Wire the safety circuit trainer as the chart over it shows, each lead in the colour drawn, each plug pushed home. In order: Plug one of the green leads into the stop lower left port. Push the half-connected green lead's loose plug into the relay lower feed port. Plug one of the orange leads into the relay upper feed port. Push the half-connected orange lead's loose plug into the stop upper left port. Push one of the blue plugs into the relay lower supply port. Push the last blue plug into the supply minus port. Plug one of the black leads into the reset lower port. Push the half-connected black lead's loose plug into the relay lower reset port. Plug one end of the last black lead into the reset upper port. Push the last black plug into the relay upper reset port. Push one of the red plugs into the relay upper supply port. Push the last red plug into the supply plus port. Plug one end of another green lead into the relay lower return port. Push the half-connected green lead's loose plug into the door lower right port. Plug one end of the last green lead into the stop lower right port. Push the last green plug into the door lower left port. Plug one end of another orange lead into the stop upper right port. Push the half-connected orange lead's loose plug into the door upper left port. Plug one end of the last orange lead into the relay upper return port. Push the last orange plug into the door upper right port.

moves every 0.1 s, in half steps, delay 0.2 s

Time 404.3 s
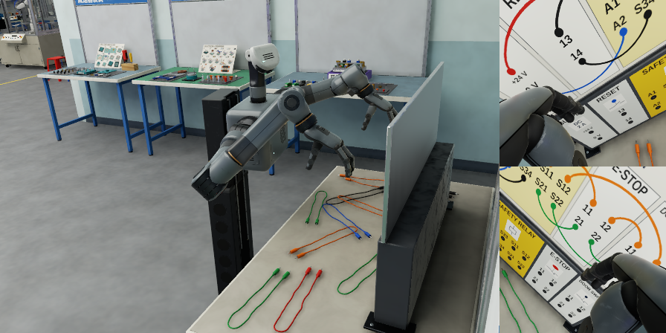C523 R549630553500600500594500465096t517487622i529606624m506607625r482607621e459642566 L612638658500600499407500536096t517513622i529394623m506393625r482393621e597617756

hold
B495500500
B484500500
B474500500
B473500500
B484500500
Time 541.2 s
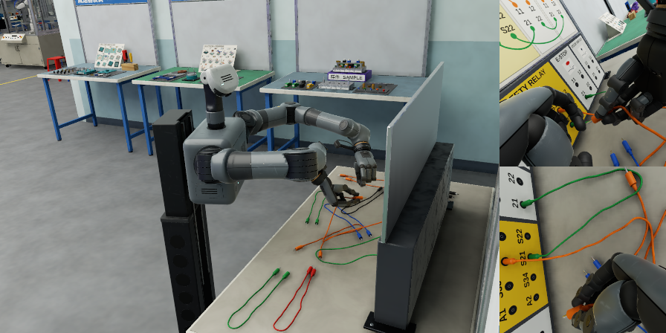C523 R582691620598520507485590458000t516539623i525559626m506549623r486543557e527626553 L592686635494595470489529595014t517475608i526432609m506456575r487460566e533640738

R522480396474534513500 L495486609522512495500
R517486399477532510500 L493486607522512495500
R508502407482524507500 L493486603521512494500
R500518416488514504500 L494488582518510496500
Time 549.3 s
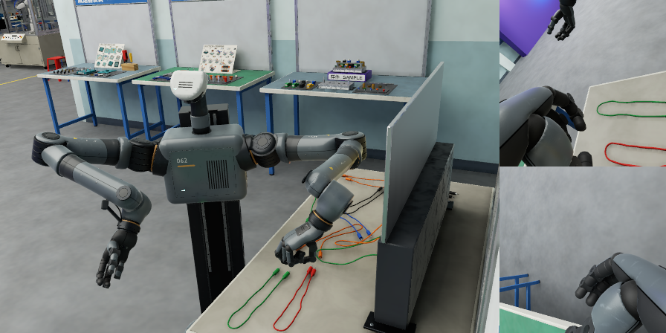C523 R387678504502524403446582519037t517520623i526573624m506574624r487540567e334612582 L515680506500600500599500511014t517475608i526432609m506456575r487460566e570630588

B500500439
B500500444
R502498499 B500500449
B500500454
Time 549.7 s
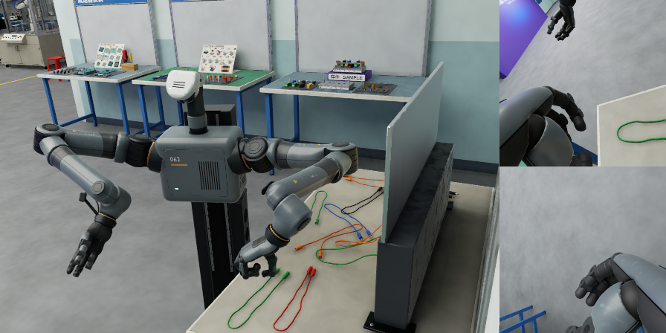C523 R361678519483524404451582529037t517520623i526573624m506574624r487540567e325612606 L488680496500600500600500491014t517475608i526432609m506456575r487460566e558630565

B500500459
L503500500 B500500465
R503500500 B500500471
B500500477
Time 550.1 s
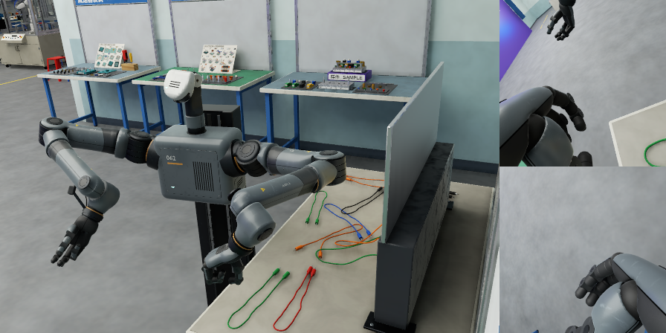C523 R347678530471524407455582535037t517520623i526573624m506574624r487540567e322612623 L470680492500600500598500479014t517475608i526432609m506456575r487460566e547630550

R502500499 B500500484
L503500500 B500500490
R502500499
B495500499
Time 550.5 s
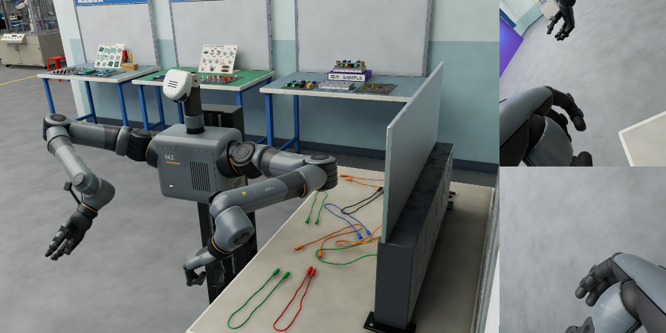C523 R338678540463524410458582539037t517520623i526573624m506574624r487540567e321612632 L457680491500600500596500470014t517475608i526432609m506456575r487460566e540630544

B487500500
B477500501
B467500501
B457500501
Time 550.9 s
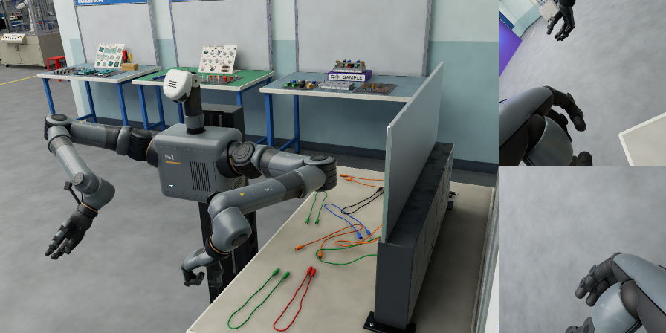C523 R338678542462524411459582540037t517520623i526573624m506574624r487540567e322612635 L457681492500600501595500470014t517475608i526432609m506456575r487460566e541630545

B449500501
B443500502
L501498502 B437500502
B434500502
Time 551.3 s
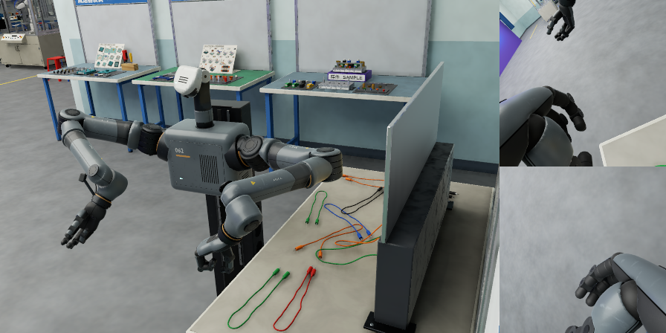C523 R346678558462524411458582540037t517520623i526573624m506574624r487540567e329612650 L464680508500600500595500470014t517475608i526432609m506456575r487460566e548630561

B432500502
B431500502
B431500501
B434500501
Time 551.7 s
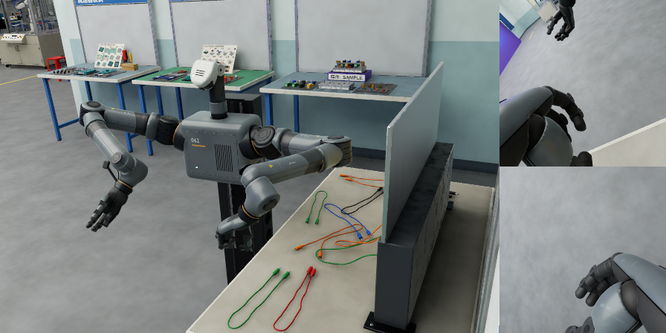C523 R358678583463524410458582539037t517520623i526573624m506574624r487540567e341612675 L477680534500600500595500470014t517475608i526432609m506456575r487460566e560630587

B438500501
B444500502
B451500501
B459500501
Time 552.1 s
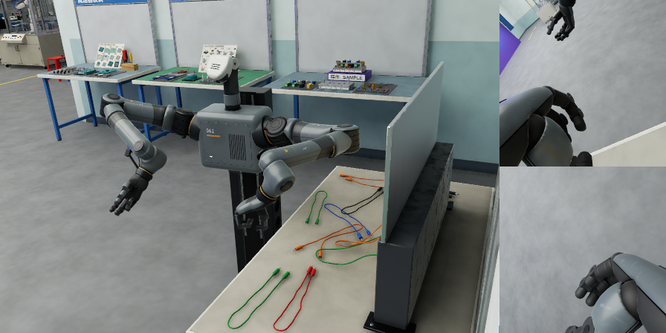C523 R369678606463524410458582539037t517520623i526573624m506574624r487540567e352612701 L488680557500600500596500471014t517475608i526432609m506456575r487460566e572630613

B468500501
B478500500
B489500500
B496500501
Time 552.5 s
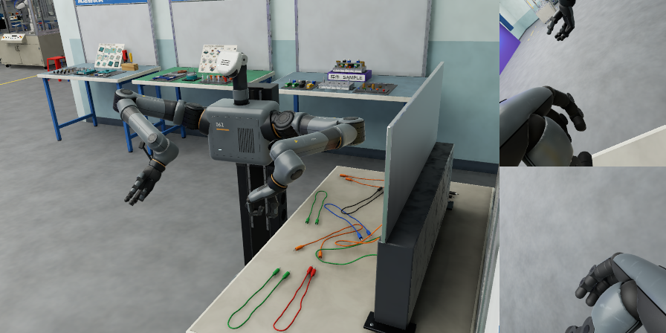C523 R378677625463524410458582539037t517520623i526573624m506574624r487540567e360612717 L497680577500600500596500471014t517475608i526432609m506456575r487460566e580630630

B500500507
B501500516
B501500526
B500500534
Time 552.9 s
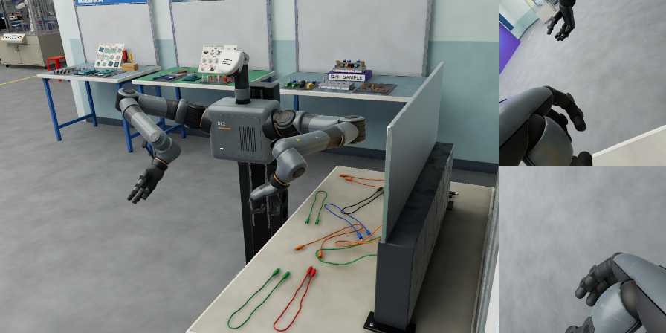C523 R379678627464524410458582539037t517520623i526573624m506574624r487540567e361612719 L499680579500600500596500472014t517475608i526432609m506456575r487460566e581630633

R504498499 L504500502 B500500541
L503500500 B500500548
B500500554
B500500561
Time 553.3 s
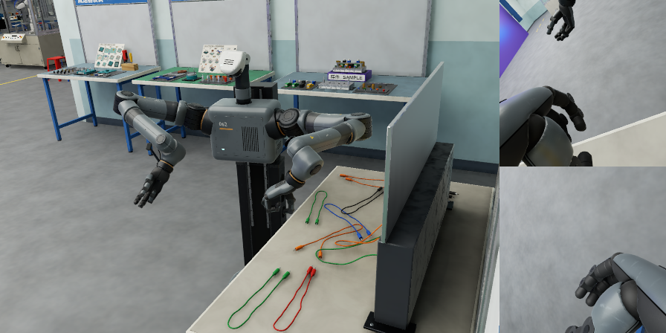C523 R387678619471524407455582535037t517520623i526573624m506574624r487540567e362612707 L510680580500600500598500479014t517475608i526432609m506456575r487460566e590630642

B500500567
R503498500500498500500 L504500502 B500500572
Le501490504 B500500576
B500500579
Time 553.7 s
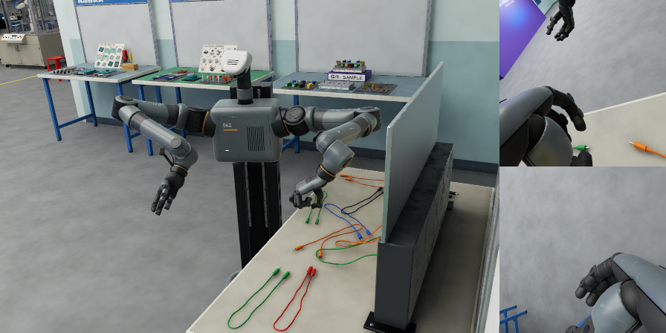C523 R410678601489524404449582526037t517520623i526573624m506574624r487540567e368612685 L538680587500600500600500498014t517475608i526432609m506456575r487460566e603630662

B500500582
B500500584
R501500502 B500500585
B500500586
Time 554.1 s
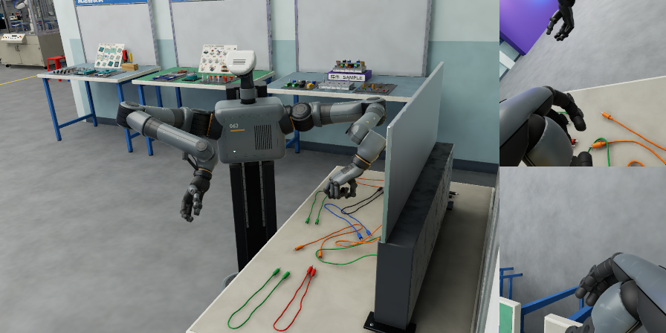C523 R437678588510524403445582515037t517520623i526573624m506574624r487540567e380612658 L565680600500600500598500518014t517475608i526432609m506456575r487460566e614628690

B500500585
B499500583
L498498501 B499500580
B500500577
